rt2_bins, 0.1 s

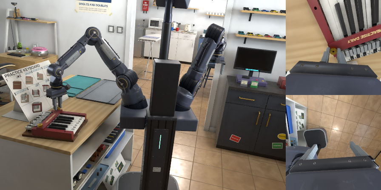R 286 -426 1108, 0 0 -100, 0 -100 0, 110. L -56 603 929, 0 0 -100, -82 58 0, 23. Base. Camera -1402 216 1544, 93 -8 -35, -5 -100 8

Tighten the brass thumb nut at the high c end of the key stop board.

0 128 128 128 128 128 128 0 128 128 128 128 128 101 255 128 128 128
